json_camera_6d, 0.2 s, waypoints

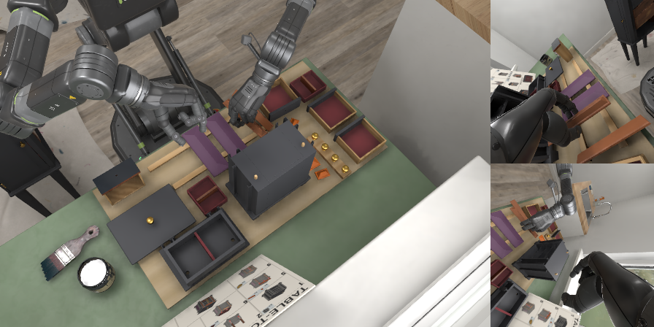R -107 -61 862, 33 77 54, 80 -54 27, 20, tips 15 22 124, 15 71 126, 6 44 74, -10 40 66, -21 39 60. L -1 -127 1201, 5 50 87, 77 -57 28, 20, tips 15 -29 124, 24 -64 125, 6 -63 125, -10 -41 58, -21 -39 53. Base. Camera 1887, 1 -43 -90
{"right": {"position": [-0.107, -0.061, 0.862], "rotation": [-0.498, -0.347, 0.795, 0.800, -0.537, 0.267], "gripper": 0.020, "thumb": [0.015, 0.022, 0.124], "index": [0.015, 0.071, 0.126], "middle": [0.006, 0.044, 0.074], "ring": [-0.010, 0.040, 0.066], "little": [-0.021, 0.039, 0.060]}, "left": {"position": [-0.001, -0.127, 1.201], "rotation": [-0.634, -0.655, 0.412, 0.772, -0.569, 0.284], "gripper": 0.020, "thumb": [0.015, -0.029, 0.124], "index": [0.024, -0.064, 0.125], "middle": [0.006, -0.063, 0.125], "ring": [-0.010, -0.041, 0.058], "little": [-0.021, -0.039, 0.053]}, "base": [0.000, 0.000, 0.000]}

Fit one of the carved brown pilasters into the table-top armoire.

{"right": {"position": [-0.107, -0.061, 0.862], "rotation": [-0.498, -0.346, 0.795, 0.800, -0.537, 0.267], "gripper": 0.020, "thumb": [0.015, 0.022, 0.124], "index": [0.015, 0.071, 0.126], "middle": [0.006, 0.043, 0.074], "ring": [-0.010, 0.041, 0.066], "little": [-0.021, 0.039, 0.059]}, "left": {"position": [-0.010, -0.132, 1.164], "rotation": [-0.603, -0.525, 0.601, 0.777, -0.556, 0.294], "gripper": 0.005, "thumb": [0.016, -0.039, 0.122], "index": [0.023, -0.059, 0.124], "middle": [0.006, -0.059, 0.124], "ring": [-0.010, -0.040, 0.058], "little": [-0.020, -0.040, 0.053]}, "base": [0.000, 0.000, 0.000]}
